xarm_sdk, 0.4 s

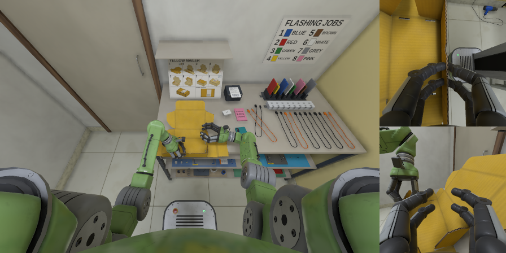R 531 -81 118, 26 96 -6, 96 -26 -1, 34, tips 19 -25 146, 18 25 147, -18 25 147, -18 -24 146. L 419 48 49, -12 -44 -89, -99 5 11, 0, tips 18 12 144, 18 0 143, -18 -1 144, -18 11 142. Base. Head 0 56. Camera 104 0 804, 56 0 -83, 0 -100 0
right.set_servo_cartesian([531.2, -81.0, 117.6, -171.4, -86.6, 66.1])
right.set_gripper_position(230)
right.move_thumb(18.7, -25.2, 146.5)
right.move_index(18.4, 25.0, 146.6)
right.move_middle(-18.4, 25.0, 146.6)
right.move_ring(-18.4, -24.5, 146.3)
left.set_servo_cartesian([419.0, 48.3, 49.1, 173.0, -26.2, -89.8])
left.set_gripper_position(0)
left.move_thumb(18.4, 11.6, 144.3)
left.move_index(18.4, -0.3, 143.0)
left.move_middle(-18.4, -1.4, 143.7)
left.move_ring(-18.4, 11.1, 141.9)
base.move(0.0, 0.0, 0.0)
head.move(0.0, 56.0)

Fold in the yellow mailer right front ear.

right.set_servo_cartesian([532.1, -81.6, 106.5, -142.6, -85.1, 37.0])
right.set_gripper_position(229)
right.move_thumb(18.7, -25.4, 146.5)
right.move_index(18.4, 24.6, 146.1)
right.move_middle(-18.4, 24.7, 146.1)
right.move_ring(-18.4, -24.8, 146.3)
left.set_servo_cartesian([419.0, 48.1, 48.8, 172.9, -26.2, -89.8])
left.move_thumb(18.4, -16.7, 125.9)
left.move_index(18.4, 31.0, 120.7)
left.move_middle(-18.4, 30.7, 120.5)
left.move_ring(-18.4, -23.8, 116.0)
base.move(0.0, 0.1, 0.0)
